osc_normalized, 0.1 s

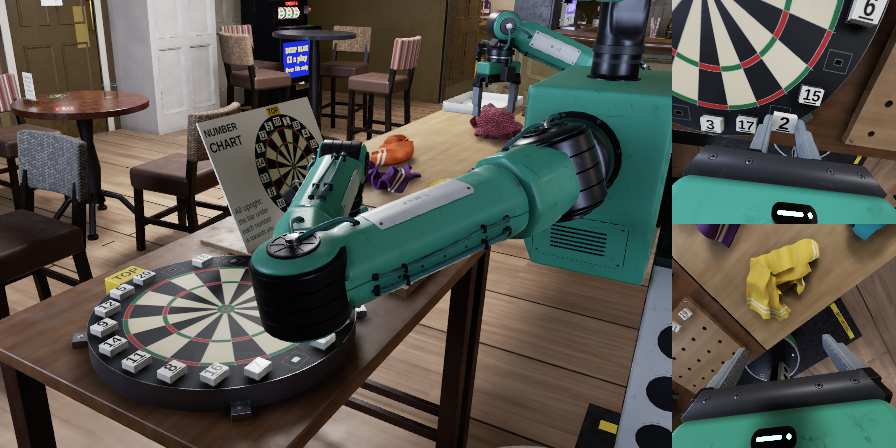R 392 -478 254, -1 0 -100, -48 -88 0, 110. L 412 262 71, 0 0 -100, 0 -100 0, 33. Base. Camera -65 1085 545, 47 -80 -37, -86 -52 2

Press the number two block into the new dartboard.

[0.000, 0.000, 0.000, 0.000, 0.000, 0.000, -1.00, -0.006, 0.005, -0.029, -0.002, -0.003, 0.006, 1.00, 0.000, 0.000, 0.000]
